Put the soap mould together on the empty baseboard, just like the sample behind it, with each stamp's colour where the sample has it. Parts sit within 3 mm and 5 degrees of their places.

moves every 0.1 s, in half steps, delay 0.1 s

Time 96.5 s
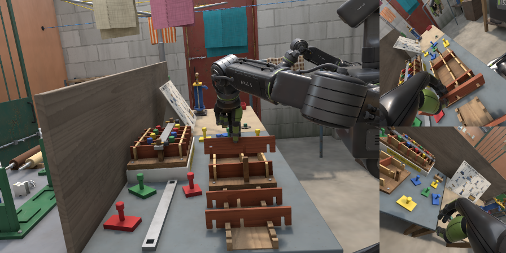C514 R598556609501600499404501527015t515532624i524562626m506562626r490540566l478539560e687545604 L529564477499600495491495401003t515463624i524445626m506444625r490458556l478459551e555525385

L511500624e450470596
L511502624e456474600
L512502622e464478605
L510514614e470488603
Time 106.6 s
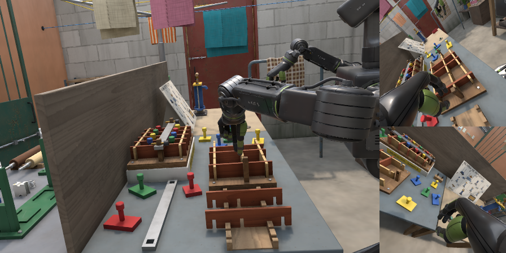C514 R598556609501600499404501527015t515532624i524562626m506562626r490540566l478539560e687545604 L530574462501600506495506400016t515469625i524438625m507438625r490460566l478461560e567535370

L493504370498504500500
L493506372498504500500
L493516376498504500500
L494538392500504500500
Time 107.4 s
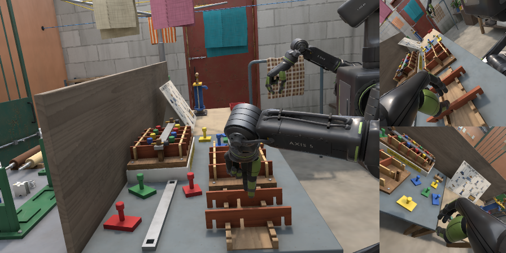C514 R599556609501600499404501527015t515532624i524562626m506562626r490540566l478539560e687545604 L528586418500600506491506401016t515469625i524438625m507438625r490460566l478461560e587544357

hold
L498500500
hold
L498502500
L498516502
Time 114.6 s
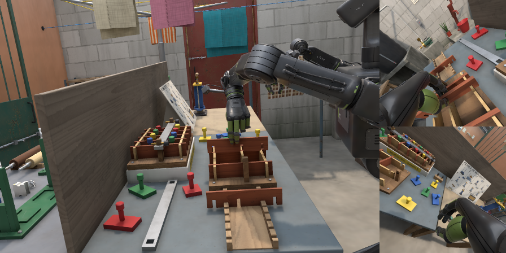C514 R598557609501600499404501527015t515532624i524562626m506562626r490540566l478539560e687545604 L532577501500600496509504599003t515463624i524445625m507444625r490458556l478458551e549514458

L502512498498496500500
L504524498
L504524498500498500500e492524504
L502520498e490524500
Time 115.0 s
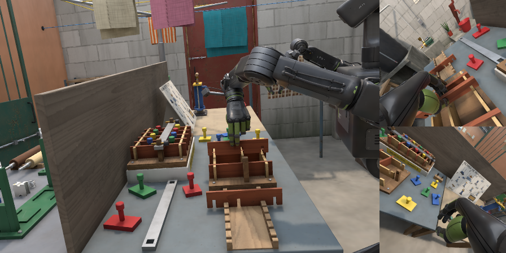C514 R598557609501600499404501527015t515532624i524562626m506562626r490540566l478539560e687545604 L532580501500600495507505600003t515463624i524445625m507444625r490458556l478458551e548517458

L500522496e490524500
L500524496
L502522498
L500516498
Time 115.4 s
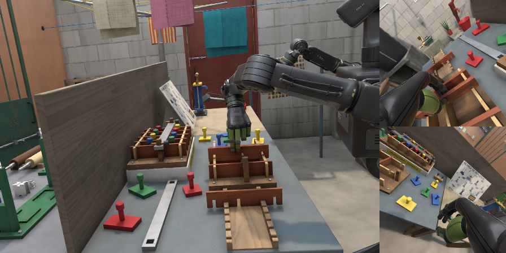C514 R598557609501600499404501527015t515532624i524562626m506562626r490540566l478539560e687545604 L532585501500600495507505600003t515463624i524445625m507444625r490458556l478458551e546521458

L500510498
L500504498
L500502496e506490506
L502502496
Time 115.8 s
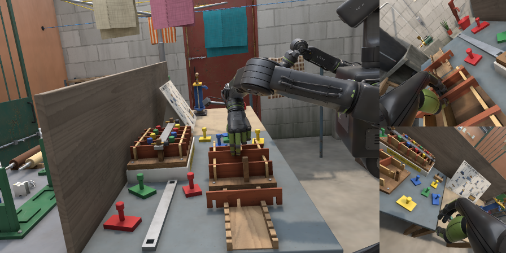C514 R598557609501600499404501527015t515532624i524562626m506562626r490540566l478539560e687545604 L532588501500600495507505600003t515463624i524445625m507444625r490458556l478458551e546521458

L504500500
L502500500
L500502500
L498502498
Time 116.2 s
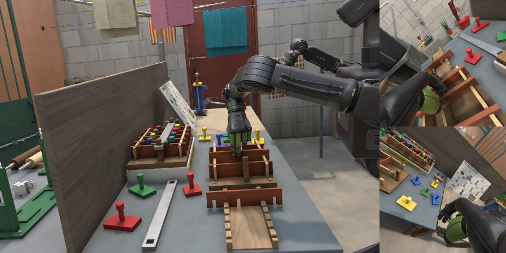C514 R598557609501600499404501527015t515532624i524562626m506562626r490540566l478539560e687545604 L532588501500600495507505600003t515463624i524445625m507444625r490458556l478458551e546521459

L498504498
L500508496
L502512496
L500514498e502502508
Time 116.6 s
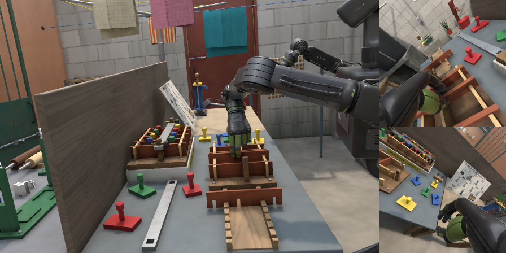C514 R598557609501600499404501527015t515532624i524562626m506562626r490540566l478539560e687545604 L532590501500600495507505600003t515463624i524445625m507444625r490458556l478458551e546522459

L500514498e504500510
L500510498e504500508
L502508498
hold
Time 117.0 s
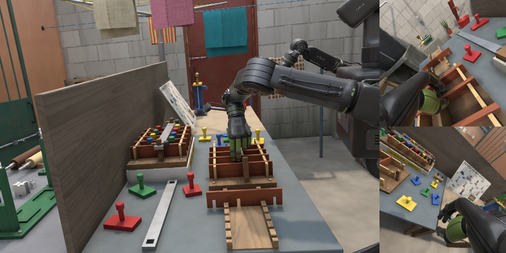C514 R598557609501600499404501527015t515532624i524562626m506562626r490540566l478539560e687546604 L532593501500600495507505600003t515463624i524445625m507444625r490458556l478458551e547522460

L500500498
L500500498
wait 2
Lt500494498i500503499m500503499
Lt500501500i500501500m500501500
Lt500502500i500498500m500498500
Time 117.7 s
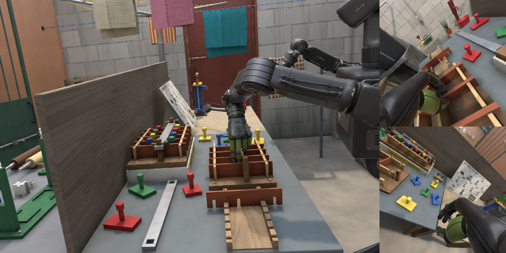C514 R598557609501600499404501527015t515532624i524562626m506562626r490540566l478539560e687546604 L532593501500600495507505600004t515464624i524445625m507444625r490458556l478458551e547522460

Lt500504500i500496500m500495500
Lt500504500i500495500m500495500
Lt500503500
Li500497500m500498500r500500503l501502502
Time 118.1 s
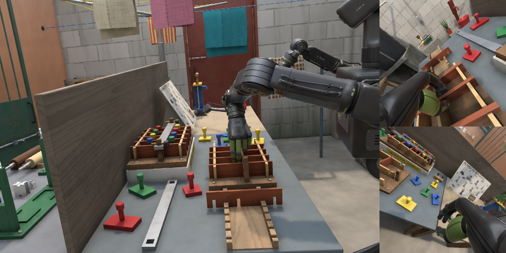C514 R598557609501600499404501527015t515532624i524562626m506562626r490540566l478539560e687546604 L532593501500600495507505600014t515468624i524440626m507439625r490458556l478458551e547522460

Lr500501504l501502505
Lr500502507l500501504
Lr500501504l500501503
Lr499500503l500500502
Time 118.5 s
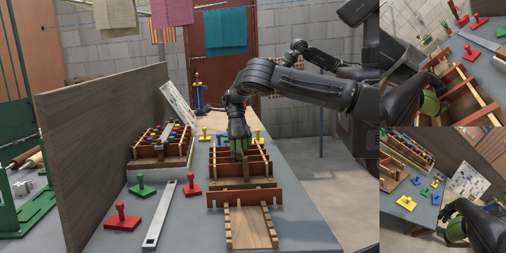C514 R598557609501600499404501527015t515532624i524562626m506562626r490540566l478539560e687546604 L532593501500600495507505600015t515468624i524438625m507438625r490459562l478460555e547522460

Lr500500502
L500484498r500500502l500500502
L500460498r500500502e500490494
L501434484r500500502l500500502
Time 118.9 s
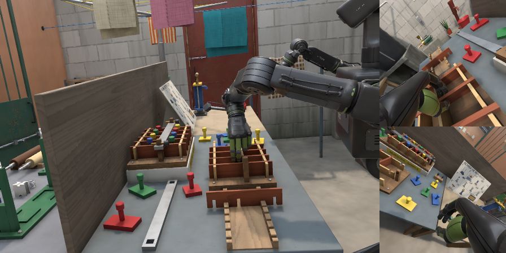C514 R598557609501600499404501527015t515532624i524562626m506562626r490540566l478539560e687545604 L532590501500600495507505600015t515469624i524438625m507438625r490459565l478461558e547521459

L499412462e515428467
L499420430r500501501e532396451
L498452396l501500501e531404427
L499480374498500500500e518438403
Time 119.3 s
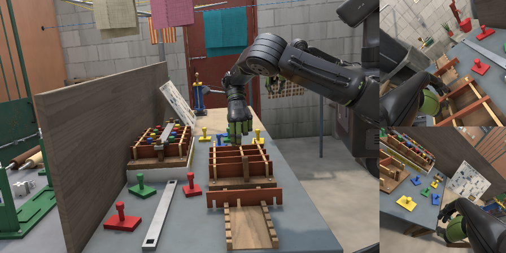C514 R598557610501600499404501527015t515532624i524562626m506562626r490540566l478539560e687545604 L532575487499600495507505600015t515469624i524438625m507438625r490460566l478461559e551503447

L497492366e514458396
L497498366498502498500e522462399
L497500370e524474397
L498518382e512502402
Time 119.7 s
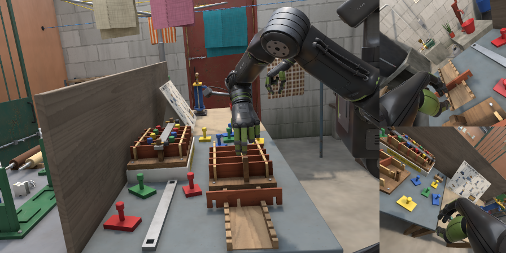C514 R598556609501600499404501527015t515532624i524562626m506562626r490540566l478539560e687545604 L531574459500600494508506600015t515469624i524438625m507438625r490460566l479461560e555495423

L499548404498500500500e495530420
L498562434
L497560468
L498540490
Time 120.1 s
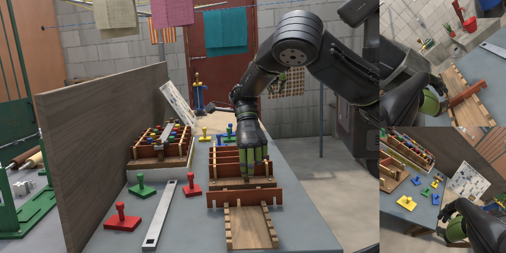C514 R598556609501600499404501527015t515532624i524562626m506562626r490540566l478539560e687546604 L531586444500600494508506599015t515469624i524438625m507438625r490460566l479461560e553501411

L500518498
hold
hold
hold
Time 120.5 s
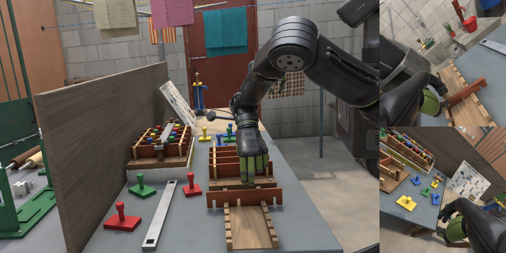C514 R598557609501600499404501527015t515532624i524562626m506562626r490540566l478539560e687546604 L531588444500600494508506599015t515469624i524438625m507438625r490460566l479461560e552503412

L498514498500502500500
L496530498498502502500
L498536498
L498530498
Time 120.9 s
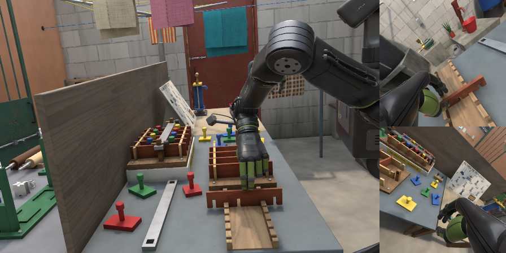C514 R598557609501600499404501527015t515532624i524562626m506562626r490540566l478539560e687546604 L531593444499600492509508599015t515469624i524438625m507438625r490460566l479461560e550505414

L500516498
hold
hold
hold
Lt500495500i500505500m499505500
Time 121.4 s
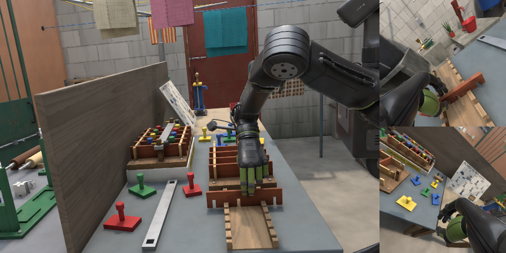C514 R598557609501600499404501527015t515532624i524562626m506562626r490540566l478539560e687546604 L531596444499600493509508599015t515469624i524438625m507438625r490460566l479461560e550506414

hold
Lt500495500i500506500m500505500
Lt500495500i500506500m500505500
Lt501500500i500506500m500505500
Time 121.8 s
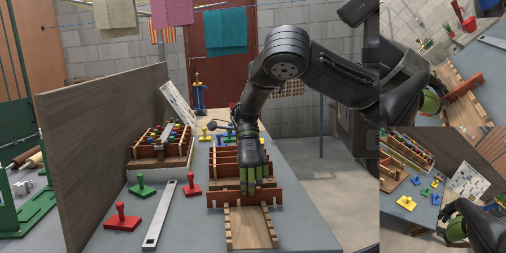C514 R598557609501600499404501527015t515532624i524562626m506562626r490540566l478539560e687546604 L531595444499600493509508599006t515464625i524444626m506443626r490460566l479461560e550506414

Lt500497499i499502499m500501499
Lt501491497i498503498m500502498r500500498l500500499
Lt501485495i498503498m500502498r500500497l500500497
Li499505498m500504498
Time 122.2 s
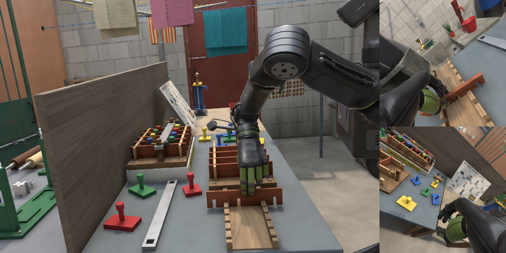C514 R598557609501600499404501527015t515532624i524562626m506562626r490540566l478539560e687546604 L531596444499600493509507599004t515463624i523444626m507444625r490460565l479461558e550506414

Li499506498m499506498r500500497l501500497
L500486498r500500497l501499498
L500462498m499506497l501499498
L500430502500504500500r500500497l500500498
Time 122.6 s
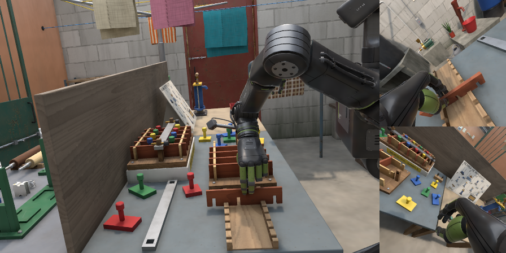C514 R598557609501600499404501527015t515532624i524562626m506562626r490540566l478539560e687546604 L531590443499600493509508599003t515463624i524444626m506444625r490460561l479460555e551505413

L500404508500508500500
L501398526500524500500r500499497l500500498e538448497
L502410552500548500500e534450513
L505436572500564500500e523464523
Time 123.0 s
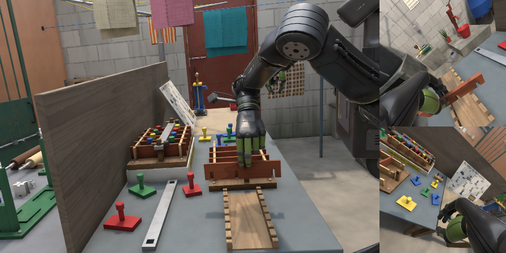C514 R598556609501600499404501527015t515532624i524562626m506562626r490540566l478539560e687545604 L531572450497600493529507596003t515463624i524444626m506444625r490460558l479460553e558494412

L505468582500570500500m500505498r499499498l500499498e509480526
L503490582500574500500e501492526
L503498582500574500500e499496522
L503500582502574500500i499507498r500498499l500499499e497500518
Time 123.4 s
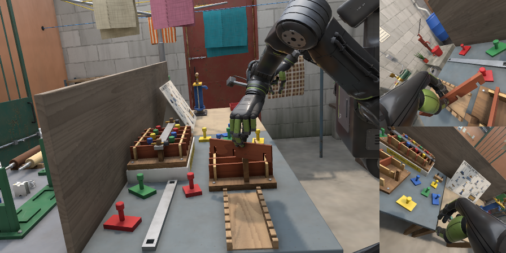C514 R598557609501600499404501527015t515532624i524562626m506562626r490540566l478539560e687545604 L532568468494600495574508567003t515463624i524444626m506444625r490459556l478459551e559492418

L503498584502574500500e494502512
L503498584502574500500e492506508
L503500582502574500500e488512504
L503500582502576500500e486516501
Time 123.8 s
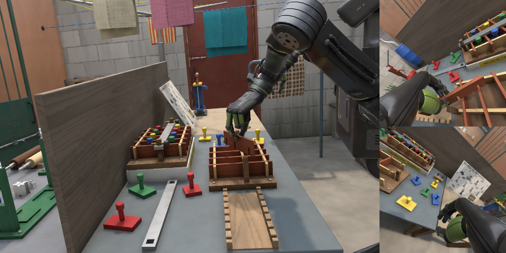C514 R598557609501600499404501527015t515532624i524562626m506562626r490540566l478539560e687545604 L533567487492600499598508517003t515463624i524445626m506444625r490457556l478458551e558493420

L503500582502574500500e484520499
L503500582502574500500e480524501
L501498582502574500500e478528501
L501498584502574498500e476530505
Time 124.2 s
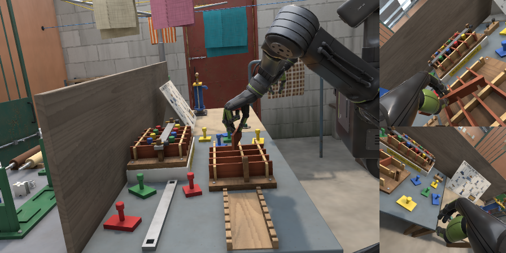C514 R598556609501600499404501527015t515532624i524562626m506562626r490540566l478539560e687545604 L534567506492600503592508462003t515463624i524445626m506444625r490457556l478458551e554497421

L501500584502574498500e474536511
L501498582504574500500e473538517
L501500582504574500500e471542527
L501500582502574498500
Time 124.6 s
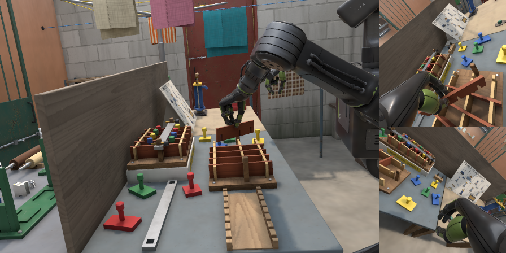C514 R598556609501600499404501527015t515532624i524562626m506562626r490540566l478539560e687545604 L535567524495600506558508419003t515463624i524445626m506444625r490457556l478458551e548505426

L501500584502574498500
L501508582502572500500
L501518576502568500500
L502528558502554498500
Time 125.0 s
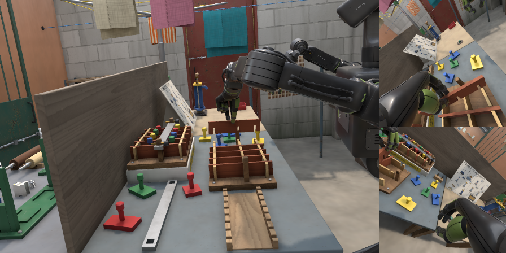C514 R598557609501600499404501527015t515532624i524562626m506562626r490540566l478539560e687545604 L536569542499600507508507401003t515463624i524445626m506444625r490457556l478458551e541521439

L501536536502534498500
L501532516502516500500
L502516504502506502500
hold
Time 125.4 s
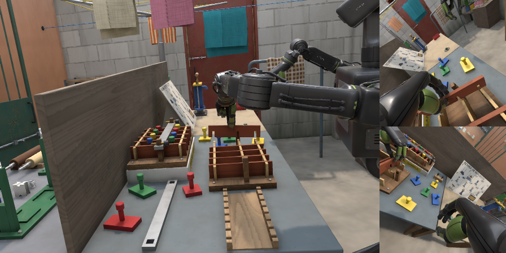C514 R598557609501600499404501527015t515532624i524562626m506562626r490540566l478539560e687545604 L536575548501600508491508401003t515463624i524445626m506444625r490457556l478458551e540530445

hold
Lt502489497i498507497
L498502498500498496500
L496512498498492488500
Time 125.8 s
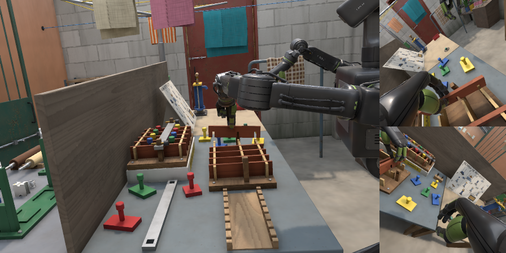C514 R598557609501600499404501527015t515532624i524562626m506562626r490540566l478539560e687545604 L536575548502600508492508401003t515463624i524445626m506444625r490457556l478458551e540530445

L496518496499492486500
L498518496e500506502
L500520498
L502522500
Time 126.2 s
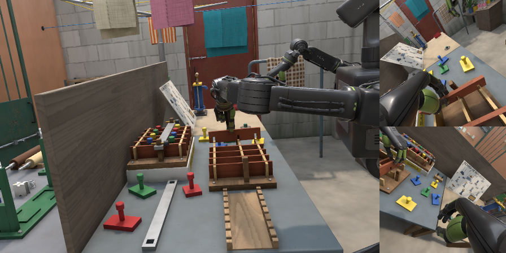C514 R598557609501600499404501527015t515532624i524562626m506562626r490540566l478539560e687545604 L536580548508599508496508400003t515463625i524445625m506444625r490457556l478458551e540533445

L502524498
L500518496
L498512496
L500506498
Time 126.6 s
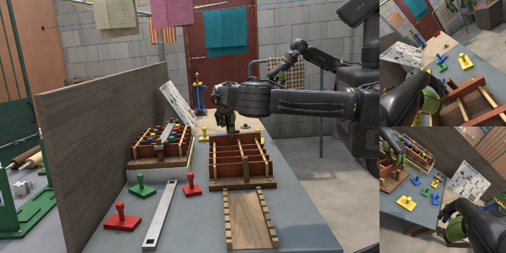C514 R598557609501600499404501527015t515532624i524562626m506562626r490540566l478539560e687545604 L536585548508599508496508400003t515463625i524445625m506444625r490457556l478458551e539535445

L500504498
L502502498
L504500498
L504500498
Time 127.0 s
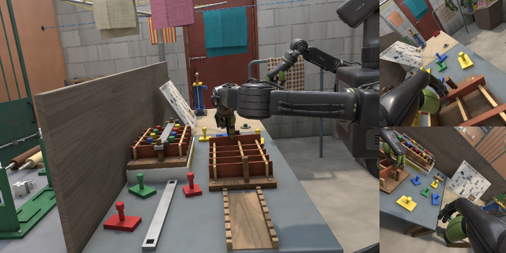C514 R598557609501600499404501527015t515532624i524562626m506562626r490540566l478539560e687545604 L536586548508599508496508400003t515463625i524445626m506444625r490457556l478458551e539536445

L500500500
L498500500
L500502498
L500506496
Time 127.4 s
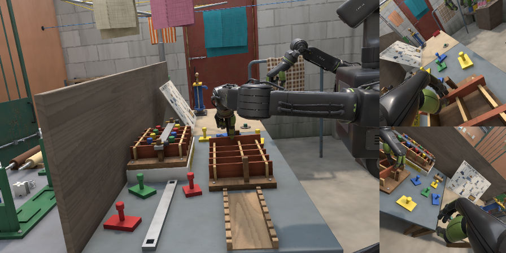C514 R598557609501600499404501527015t515532624i524562626m506562626r490540566l478539560e687545604 L536586548508599508496508400003t515463625i524445626m506444625r490457556l478458551e539536446

L500510496
L500512498
L502514498
L502512498
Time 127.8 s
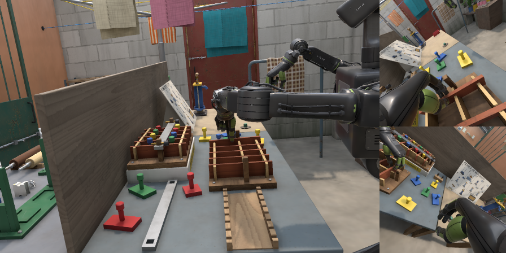C514 R598557609501600499404501527015t515532624i524562626m506562626r490540566l478539560e687545604 L536590548508599508496508400003t515463625i524445626m506444625r490457556l478458551e539538445

L500508498
L500506498
hold
Li499506498m499506497
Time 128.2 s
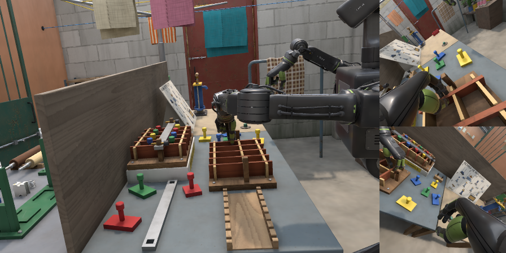C514 R598557609501600499404501527015t515532624i524562626m506562626r490540566l478539560e687545604 L536591548508599508496508400003t515463625i524445626m506444625r490457556l478458551e539539445

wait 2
Lt501494498i499503499m500503499
Lt501500500i499500500m501500500
Lt500502500i500498500m500498500
Lt500504500i500496500m500496500
Lt500510500i501486501m500489500r500501502l500501501
Lt500514500i500486500m500486500r500503503l501503503
Lt500510500r500502506l500501504
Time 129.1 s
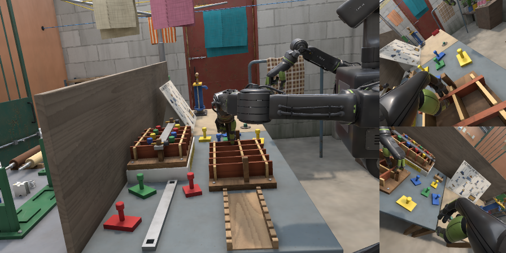C514 R598557609501600499404501527015t515532624i524562626m506562626r490540566l478539560e687545604 L536591548508599508496508400019t515470625i524436626m506437625r490458557l478459551e539539445

Lr500501504l500501503
Lr500500503l501501506
Lr500500502
Lr500500502
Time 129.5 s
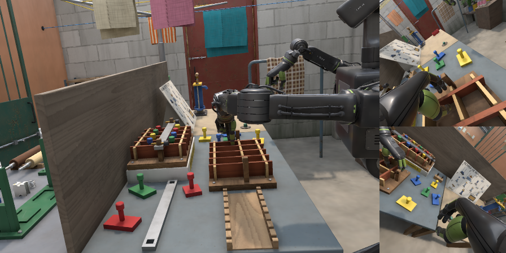C514 R598557609501600499404501527015t515532624i524562626m506562626r490540566l478539560e687545604 L536591548508599508496508400034t514478625i524429626m506428625r490460562l479461557e539539445

Lr500500502
Lr500500502
Lr500500502
Lr500500502
hold
L500486496
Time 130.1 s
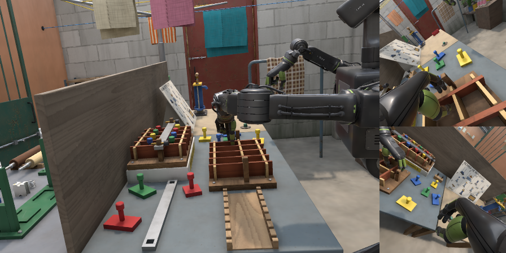C514 R598557609501600499404501527015t515532624i524562626m506562626r490540566l478539560e687545604 L536591548508599508496508400034t514478625i524429626m506428625r490460566l479461559e539539445

L498462494
L485446473500496500500e501464476
L464448437498494502500
L447462408496492502500
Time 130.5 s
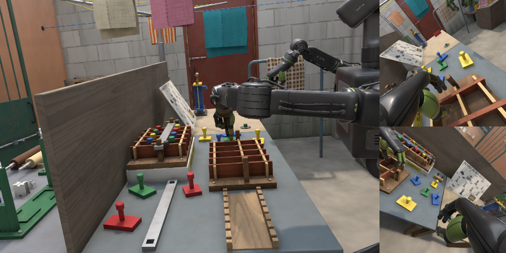C514 R598557610501600499404501527015t515532624i524562626m506562626r490540566l478539560e687546604 L532582541507600507498507400034t514478625i524429626m506428625r490460566l479461559e539533439

L440482394498490502500
L436496388498490502500e501498414
L436500388496490502500
L436498390496490502500
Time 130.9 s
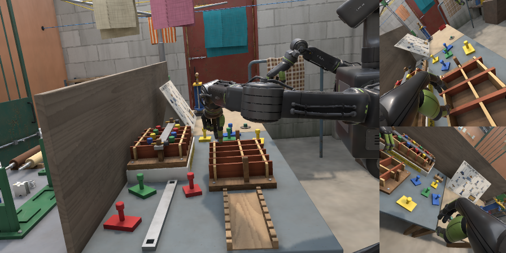C514 R598556609501600499404501527015t515532624i524562626m506562626r490540566l478539560e687545604 L518580518504600506506506400034t514478625i524429626m506428625r490460566l479461559e539533420

L436500388494490504500
L436498388494488504500e519502431
L436498388496488502500e520500437
L438502392496490502500e520506445
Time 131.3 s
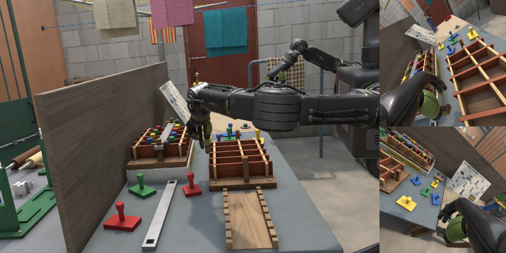C514 R598557609501600499404501527015t515532624i524562626m506562626r490540566l478539560e687545604 L503580494502600503514503401034t514478625i524429626m506428625r490460566l479461559e543535404

L442508398496492502500e518510455
L453516418496494502500
L468524447498494502500
L483522471
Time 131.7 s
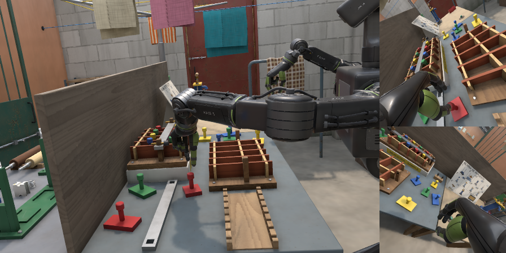C514 R598556609501600499404501527015t515532624i524562626m506562626r490540566l478539560e688545604 L493583476500600501519501402034t514478625i524429626m506428625r490460566l479461559e545538397

L494510488
hold
hold
hold
hold
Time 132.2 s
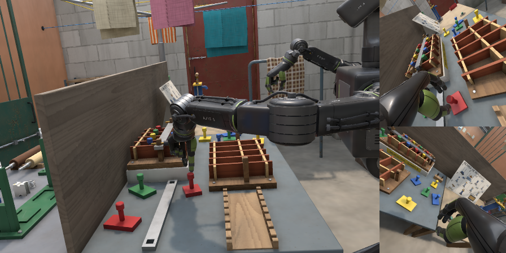C514 R598557609501600499404501527015t515532624i524562626m506562626r490540566l478539560e688545604 L492585475500600501520501402034t514478625i524429626m506428625r490460566l479461559e546538396

hold
L502498500
hold
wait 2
L496514498
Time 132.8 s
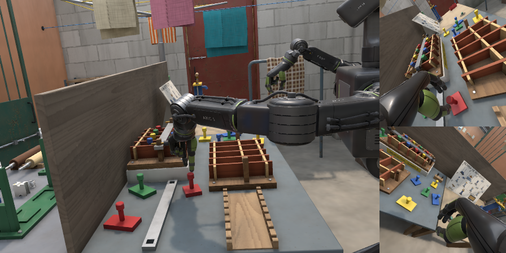C514 R598557609501600499404501527015t515532624i524562626m506562626r490540566l478539560e688545604 L492585475500600501520501402034t514478625i524429626m506428625r490460566l479461559e546538396

L494530498
L496536498
L500530498
L502518498
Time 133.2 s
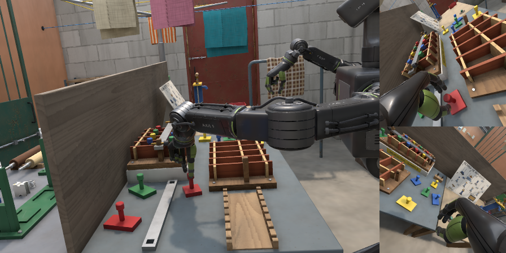C514 R598557609501600499404501527015t515532624i524562626m506562626r490540566l478539560e688545604 L491592475500600501520501402034t514478625i524429626m506428625r490460566l479461559e545542396

hold
hold
hold
Lt501494500i500506500m500505500
hold
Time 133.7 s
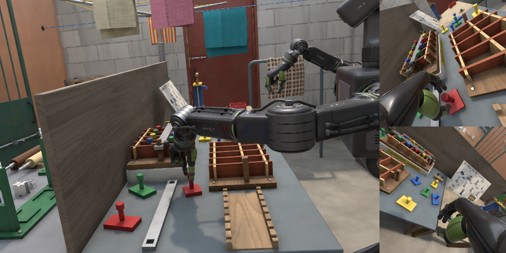C514 R598557609501600499404501527015t515532624i524562626m506562626r490540566l478539560e688545604 L492593475500600501520501402032t515477625i524430626m506429625r490460566l479461559e545542396

Lt500494500i500507500m500505500
Lt500495500i500507500m500505500
Lt500495500i500507500m500505500
Lt500495500i500507500m500505500
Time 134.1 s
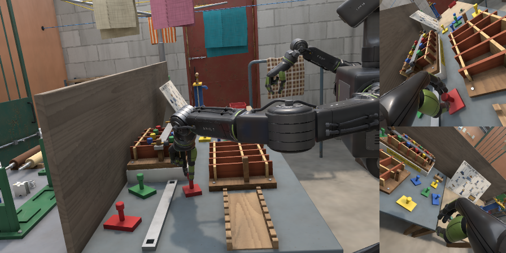C514 R598557609501600499404501527015t515532624i524562626m506562626r490540566l478539560e688545604 L492592475500600501520501402018t515471625i524438626m506436626r490460566l479461559e545542396

Lt500500499i500502499m500505500
Lm500505500
Lt500500499m500505500
Lt500497499i499503499m500501499
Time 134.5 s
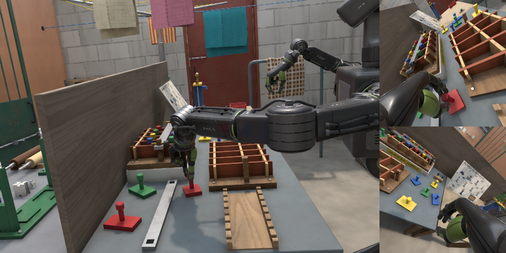C514 R598557609501600499404501527015t515532624i524562626m506562626r490540566l478539560e688545604 L492593475500600501520501402017t515472624i524440626m506441626r490460566l479461559e545542396

Lt501491498i499504499m500501498r500500499
Lt501487497i499506499m500503498r500500497l500500498
Ll501500497
Lr500500497
